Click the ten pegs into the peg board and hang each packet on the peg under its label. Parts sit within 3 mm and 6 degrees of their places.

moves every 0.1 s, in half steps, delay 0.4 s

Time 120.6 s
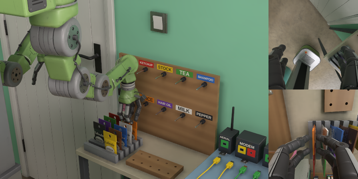C524 R491724667503600504438505422013t518485647i518514646m482514646r482485647e461652593 L402688701500600500599500511126t518574647i518426647m482426647r482574647e374653634

Rt500506500i500496501m500496501r500505500
Ri500496500m500496500r500505500
Rt500506500i500494500m500494500r500506500
Rt500506500i500494500m500494500r500506500
Ri500494500r500506500
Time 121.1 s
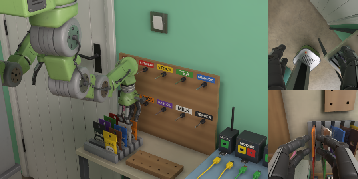C524 R490725667503600504438505422010t518487647i518514647m482514647r482486647e461652592 L401688701500600500599500511126t518574647i518426647m482426647r482574647e374653634

Rt500503498i500496498m500497498r500503498
Rt500506496i500491495m500492495r500508495
Rt500509495i500486493m500487493r500513493
R500498500t500510495i500485493m500486494
hold
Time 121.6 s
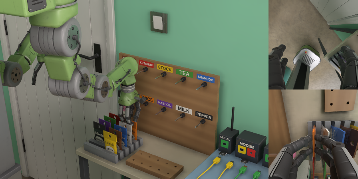C524 R490724667503600504438505422001t518493648i518509648m482509648r482492648e461652592 L401688701500600500599500511126t518574647i518426647m482426647r482574647e374653634

hold
R500494497
R500478497
R500456497
R500432497503500497500
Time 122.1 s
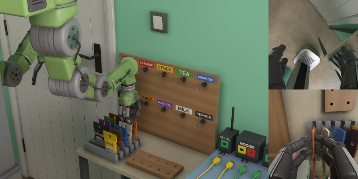C524 R490725667503600504438505422000t518494647i518508647m482508646r482493646e461652592 L401688701500600500599500511126t518574647i518426647m482426647r482574647e374653634

R501426499507500493500
R507454504523500480500
R513492512537500471500
R521510522533500476500
R526506531519500485500
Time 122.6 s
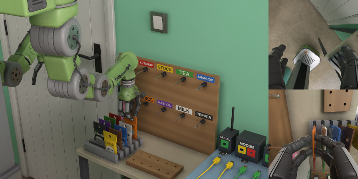C524 R491715667505600506438507422000t518494647i518508647m482508646r482493646e460651590 L401688701500600500599500511126t518574647i518426647m482426647r482574647e374653634

R523500526508500494500
hold
hold
hold
hold
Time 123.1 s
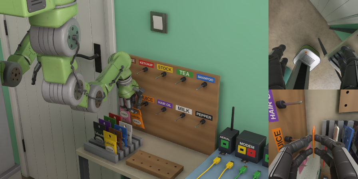C524 R495712672521594526442533426000t518494647i518508647m482508646r482493646e456657583 L401688701500600500599500511126t518574647i518426647m482426647r482574647e374653634

hold
hold
R499500499
hold
hold
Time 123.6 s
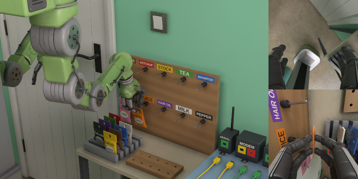C524 R496712673521594527442534426000t518494647i518508647m482508646r482493646e457657584 L401688701500600500599500511126t518574647i518426647m482426647r482574647e374653634

hold
hold
hold
R507498507503500497500
R514498515507500495500
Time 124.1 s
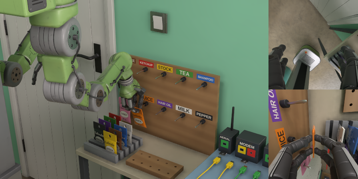C524 R496712673521594527442534426000t518494647i518508647m482508646r482493646e457657584 L401688701500600500599500511126t518574647i518426647m482426647r482574647e374653634

R516500518508500494500
R516500518508500494500
R516500518508500494500
R515498516510500492500
R514500515510500492500
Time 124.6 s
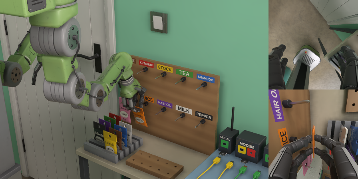C524 R498712676523593529443537427000t518494647i518508647m482508646r482493646e457657585 L401688701500600500599500511126t518574647i518426647m482426647r482574647e374653634

R512500516508500494500
hold
R503498503
hold
hold
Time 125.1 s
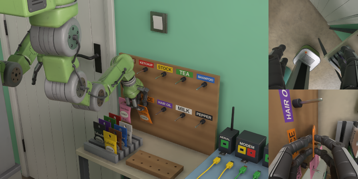C524 R502713680528589536445545430000t518494647i518508647m482508646r482493646e458657586 L401688701500600500599500511126t518574647i518426647m482426647r482574647e374653634

R500498497
hold
R501498499
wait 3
Rt500505498i500493497m500494497r500506497
Rt500499500i500499500m500499500r500501500
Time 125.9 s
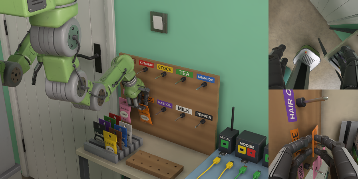C524 R503713682529588537445547430000t518493647i518508647m482508646r482493646e458657586 L401688701500600500599500511126t518574647i518426647m482426647r482574647e374653634

Ri500501500m500501500r500499500
Rt500499500i500502500m500502500r500499500
Rt500499500i500503500m500502500r500498500
R498498496t500498500i500503500m500503500r500498500
Rt500497500i500503500m500503500r500497500
Ri500501500
Rm500501500
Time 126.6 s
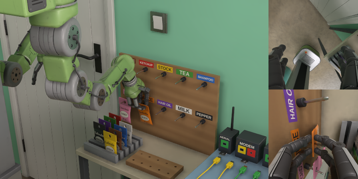C524 R503713682529588537445547430003t518491647i518510647m482510647r482490647e458657586 L401688701500600500599500511126t518574647i518426647m482426647r482574647e374653634

hold
hold
hold
hold
hold
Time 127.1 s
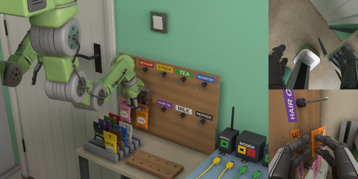C524 R503713682529588537445547430008t518488647i518513647m482512647r482487647e458657586 L401688701500600500599500511126t518574647i518426647m482426647r482574647e374653634

hold
hold
Ri500499500m500499500r500501500
R497486494t500498500i500502500m500502500r500498500
R492474488
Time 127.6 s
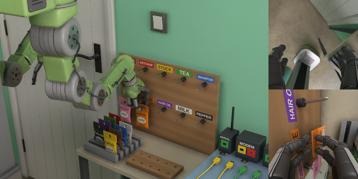C524 R503713682529588537445547430008t518488647i518512647m482512647r482487647e458657586 L401688701500600500599500511126t518574647i518426647m482426647r482574647e374653634

R473468465
R448472445497500503500
R412492445482500514500
R383512459467500524500
R368528476458500532500
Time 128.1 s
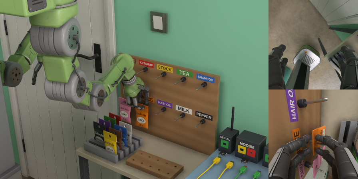C524 R502710681529588537445547431011t518487647i518513647m482513647r482486647e457657585 L401688701500600500599500511126t518574647i518426647m482426647r482574647e374653634

R370534485455500535500
R395528491462500530500
R424518491473500521500
R460508491485500514500
R484502494
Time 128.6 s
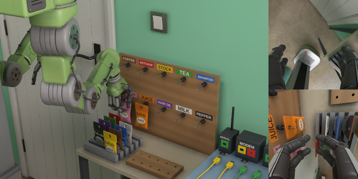C524 R479710669516597520440526424012t518486647i518514647m482514647r482485647e451657582 L401688700500600500599500511126t518574647i518426647m482426647r482574647e374653634

hold
hold
hold
hold
hold
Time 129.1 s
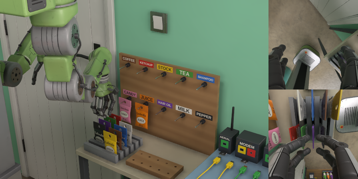C524 R462715668500600500438500421012t518486647i518514647m482514647r482485647e450652591 L401688701500600500599500511126t518574647i518426647m482426647r482574647e374653634

hold
hold
R501518499
R501536499
R500546497500502500500e502500504
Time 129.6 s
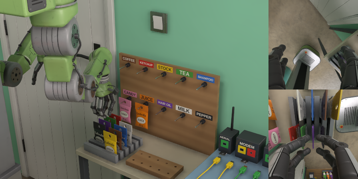C524 R462715668500600500438500421012t518486647i518514647m482514647r482485647e450652591 L401688701500600500599500511126t518574647i518426647m482426647r482574647e374653634

R499542499e502498504
R499526499e500500503
R500510497e500504500
hold
hold
hold
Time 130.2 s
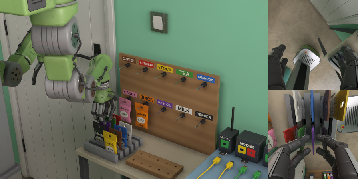C524 R462724668500600499438499422012t518486647i518514647m482514647r482485647e450653592 L401688701500600500599500511126t518574647i518426647m482426647r482574647e374653634

hold
R500496497
hold
hold
hold
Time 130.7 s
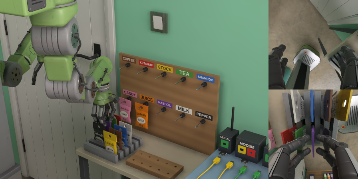C524 R462725668500600500438500422012t518486647i518514647m482514647r482485647e450653592 L401688701500600500599500511126t518574647i518426647m482426647r482574647e374653634

Rt500507500i500494500m500495500r500506500
hold
Rt500507500i500494500m500495500r500506500
Rt500505499i500494499m500495499r500507499
Rt500502499i500499499m500495500
